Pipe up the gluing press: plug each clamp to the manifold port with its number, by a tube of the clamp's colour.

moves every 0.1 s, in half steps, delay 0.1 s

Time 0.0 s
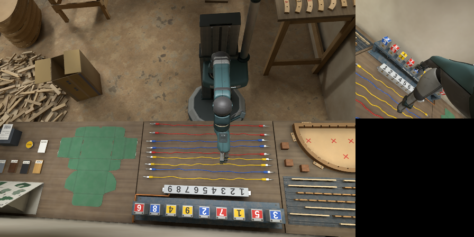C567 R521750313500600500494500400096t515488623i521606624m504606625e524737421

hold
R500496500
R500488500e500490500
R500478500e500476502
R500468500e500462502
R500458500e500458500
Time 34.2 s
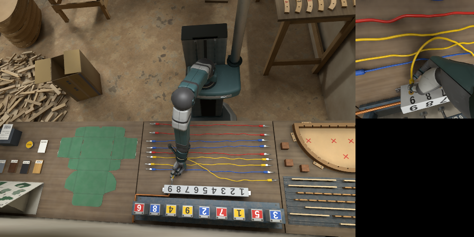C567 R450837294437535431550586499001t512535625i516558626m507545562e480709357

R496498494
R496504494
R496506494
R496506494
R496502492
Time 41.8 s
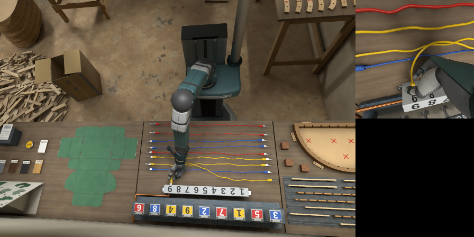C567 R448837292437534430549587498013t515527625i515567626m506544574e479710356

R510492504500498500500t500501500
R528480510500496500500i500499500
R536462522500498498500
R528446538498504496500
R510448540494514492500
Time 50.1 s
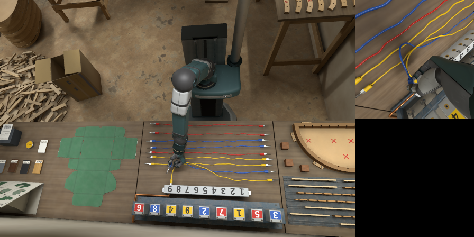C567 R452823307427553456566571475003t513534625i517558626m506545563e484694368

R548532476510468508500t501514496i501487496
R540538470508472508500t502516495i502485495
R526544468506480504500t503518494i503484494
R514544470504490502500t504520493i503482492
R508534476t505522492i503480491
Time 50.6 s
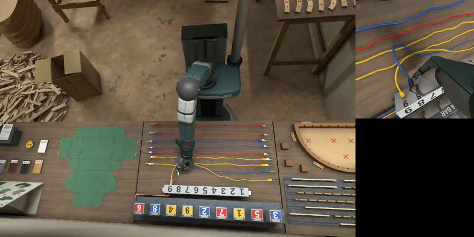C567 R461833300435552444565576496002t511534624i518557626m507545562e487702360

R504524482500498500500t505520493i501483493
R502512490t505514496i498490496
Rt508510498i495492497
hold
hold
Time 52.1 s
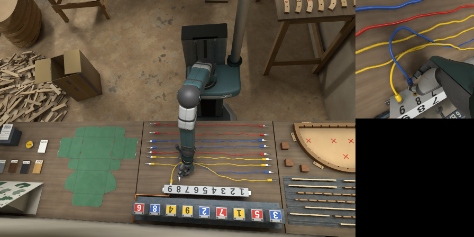C567 R461836295436552444565576497001t513535624i517557626m507545562e487705357

R502502492500498500500
R498500494
R496496494500500500500
R500496492
R504500490
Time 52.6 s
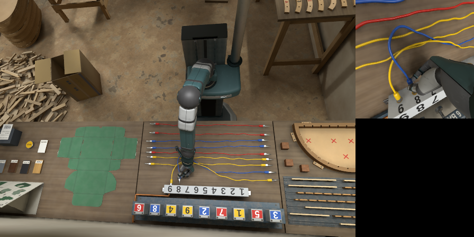C567 R461836293436552443565576498001t513535624i517557626m507545562e487706357

R502502488500498500500
R500500488
R498498488
R498498486t502516495i502486495
R498498484t502519493i502483493
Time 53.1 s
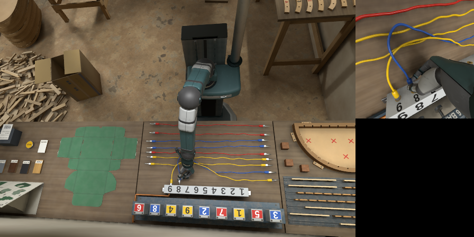C567 R461836290437553443565576498001t514535625i517557625m507545562e487707356

R500498484t501521492i502481492
R500498484t501523490i503478490
R500500484t501525489i505476489
Rt501527488i505474487
Ri505473487
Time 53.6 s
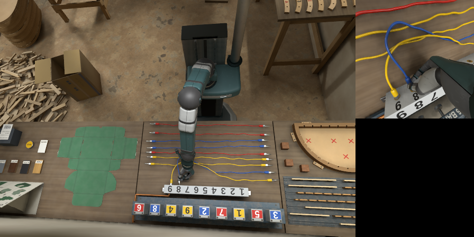C567 R462836289437553443565576499000t515537624i516556625m507545562e487707355

R498500490
R498500494
hold
R498500494
hold
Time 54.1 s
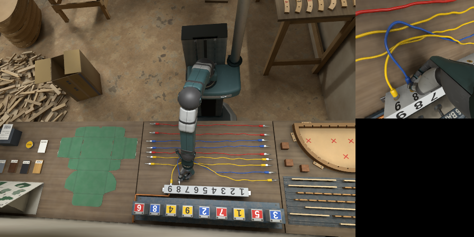C567 R462836289437553443565576498000t515537624i517556625m507545562e487707355

hold
R498500496t500514495i502486494
R500500498t501500500i500499500
R500500500t500498500i500502500
Rt500496500i500504500
Rt499492500i499509500m500500502
Rt500491500i499510499m500497504
R498504504t501495500i499506500m500500505
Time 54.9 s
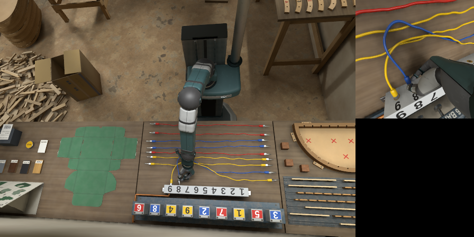C567 R462836289437552443565576498008t514531624i516563626m507545563e487707356

R496508508500502500500i499502500m500498505
R494510512m500500506
R496508510m500500505
R498504506i500499500m500501504
hold
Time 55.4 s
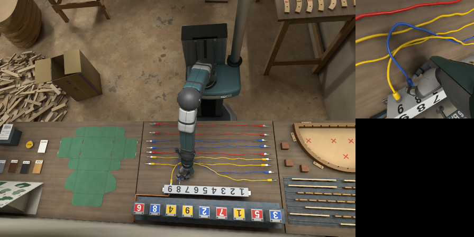C567 R461838291436552443565576497013t515527624i515567625m507543572e486708355

Rm500500502
hold
hold
R496498500
R492498502
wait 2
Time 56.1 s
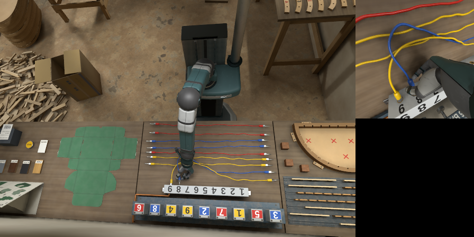C567 R460838291436552443565576497012t515527624i515566625m507543574e486708356

hold
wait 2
Rt500504500i500495500
R500498500
Ri500495500
Rt500503500i501494500
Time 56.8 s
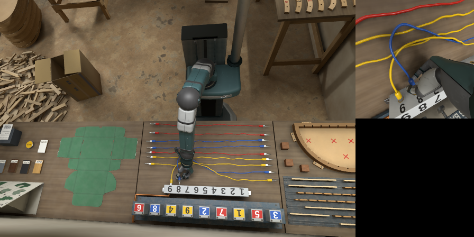C567 R460838291436552443565576497007t516531624i515562626m507543574e486707356

Rt500503500i501495500
Ri501494500
Rt500503499i501495498
Rt501513496i502485494m500500498
R500500500t502524491i504476489m500500497
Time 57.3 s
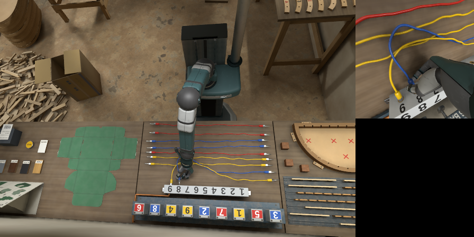C567 R460838291436552443565576497002t516532624i516557625m507543574e486707356

R502498502t503527489i505474488m500500497
R504498502t503527489m500500497
R504498500i505474487m500500497
R502498496m500500497
R500496494m500500497
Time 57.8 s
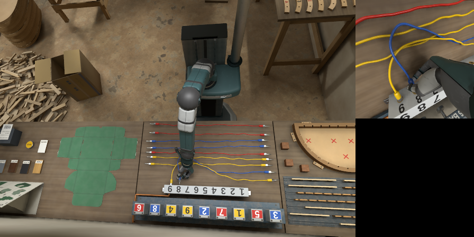C567 R460837291436552443565576497001t515534624i516556625m507544569e486707356

R500498490
R498498488m500500497
R498498484
R498498484m500500497
R500498482
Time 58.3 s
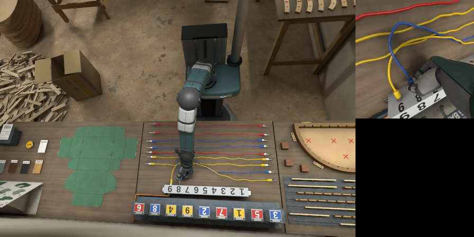C567 R460837290436553444565576498001t517534624i516556625m507544565e486708355

R500498480
Rm500501499
hold
R498498494
R498498498
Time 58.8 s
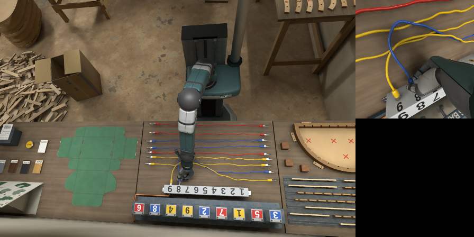C567 R461837289436553444565576498001t517534624i516556625m507545563e486708355

hold
R498498498
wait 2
R500498498t500514496i502486495
R500500500t501500500i500499500
Rt500498500i500502500
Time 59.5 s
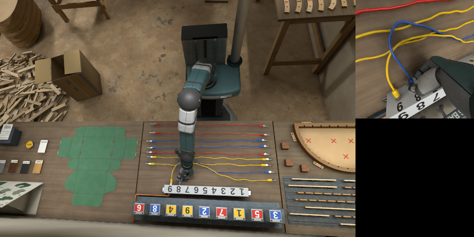C567 R461837289436552443565576498003t516533624i516557626m507545563e486708355

Rt500496500i500504500
R500500504498496502500t500496499i500504499
R500500512494494506500t500497500
R500502518492490510500t500499500i499503500m500500502
R498502522490488512500i499503500
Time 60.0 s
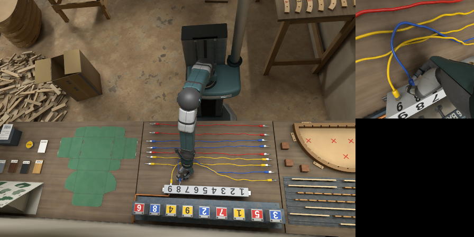C567 R461837291437548439562578498010t516528624i516562625m507545563e486708355

R498502520492488512500t499501500m500499507
R500502518492490510500i500501500m500499504
R500502514494492508500m500498505
R500500510496494506500m499499504
R500500506
